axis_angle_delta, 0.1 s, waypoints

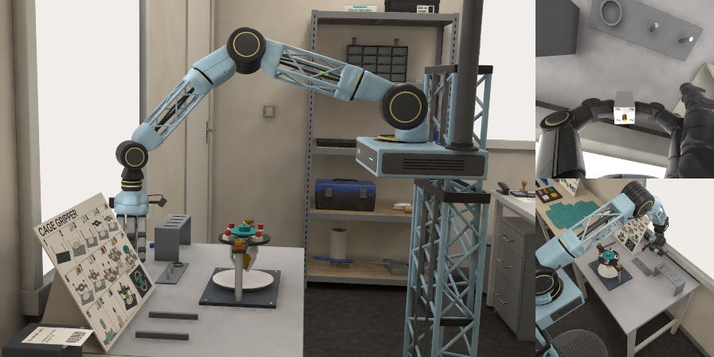R 863 72 74, 1 0 -100, -17 99 -1, 22, tips 0 -24 156, 30 98 175, 0 21 159, -30 96 176. Base. Camera 515 1873 574, -3 -99 -15, -100 2 3

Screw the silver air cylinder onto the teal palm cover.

position: -1.5 -0.9 3.1; rotation: -0.01 0.04 1.00 11.0; gripper: 0.8; thumb: 0.0 1.5 -0.7; index: 0.0 0.0 0.0; middle: 0.0 -2.5 -1.4; ring: 0.0 -0.1 0.0
base: 0.0 0.0 0.0
